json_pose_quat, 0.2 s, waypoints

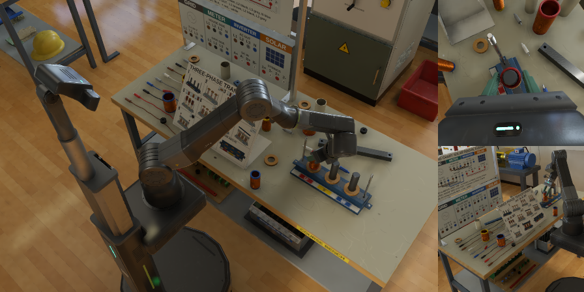R 553 -356 113, 17 52 -84, 95 -32 0, 50. Base. Camera -407 -827 1437, 44 46 -77, 68 -73 -5
{"arm": {"position": [0.553, -0.356, 0.113], "rotation": [0.167, -0.777, -0.560, -0.232], "gripper": 0.050}, "base": [0.000, 0.000, 0.000]}

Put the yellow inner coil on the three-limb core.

{"arm": {"position": [0.553, -0.356, 0.125]}}
